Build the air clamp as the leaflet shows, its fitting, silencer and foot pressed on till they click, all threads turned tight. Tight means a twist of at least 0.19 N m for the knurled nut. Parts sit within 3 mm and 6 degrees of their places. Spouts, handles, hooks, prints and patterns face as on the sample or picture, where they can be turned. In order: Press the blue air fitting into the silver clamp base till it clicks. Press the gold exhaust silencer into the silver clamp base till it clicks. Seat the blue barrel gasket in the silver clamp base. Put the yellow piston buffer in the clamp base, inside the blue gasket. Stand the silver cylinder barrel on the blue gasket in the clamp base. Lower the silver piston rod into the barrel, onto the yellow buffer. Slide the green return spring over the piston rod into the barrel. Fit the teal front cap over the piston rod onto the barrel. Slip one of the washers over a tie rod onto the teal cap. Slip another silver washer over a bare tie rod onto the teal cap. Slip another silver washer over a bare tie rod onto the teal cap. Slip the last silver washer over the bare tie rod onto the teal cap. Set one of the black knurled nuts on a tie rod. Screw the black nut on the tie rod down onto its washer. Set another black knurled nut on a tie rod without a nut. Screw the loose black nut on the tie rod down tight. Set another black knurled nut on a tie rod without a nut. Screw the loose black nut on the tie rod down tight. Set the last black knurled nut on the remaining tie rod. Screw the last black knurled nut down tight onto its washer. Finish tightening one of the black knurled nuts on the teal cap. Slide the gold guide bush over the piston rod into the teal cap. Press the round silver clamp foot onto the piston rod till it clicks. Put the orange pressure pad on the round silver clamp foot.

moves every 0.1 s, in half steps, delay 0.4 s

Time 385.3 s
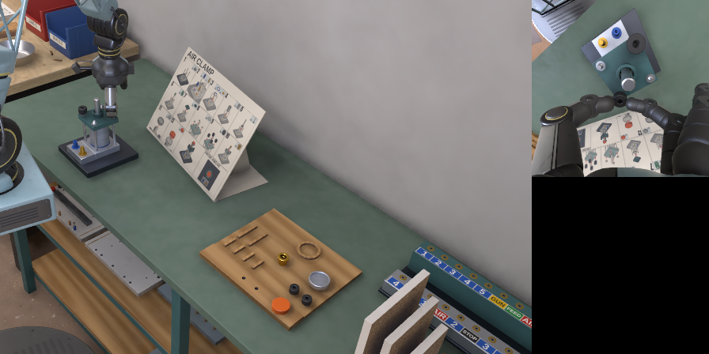C538 R412754645500600500493500600016t500478658i530620661m500518660r470622660e389593572

R503502496500568500500t500507497i500497502m500488494r500496503
R503502496500530500500t500507496i500497502m500487493
Rt500508496i500496503m500486493r500497502
Ri500496502r500497502
Rt500509495i500496502m500485492r500496502
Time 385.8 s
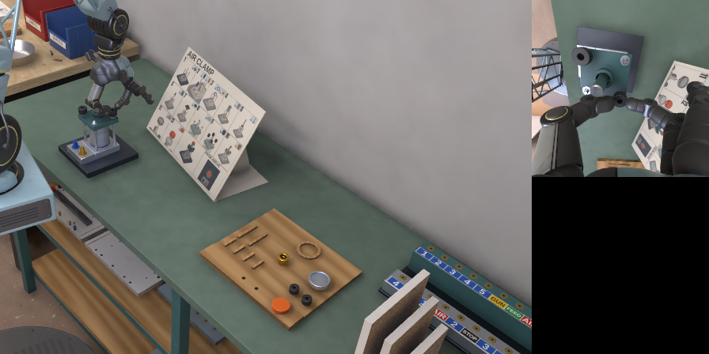C538 R412754645500600500573500568016t500479658i530612667m500518660r470612667e383593575

Rt500505497i500499501m500490495r500498501
R503502495500496502500t500501499i500502499m500498499r500501499
R503502495500486502500t500499500i500503499m500501500r500503498
R503502495500460500500
R503502496500434500500t500498500m500501500
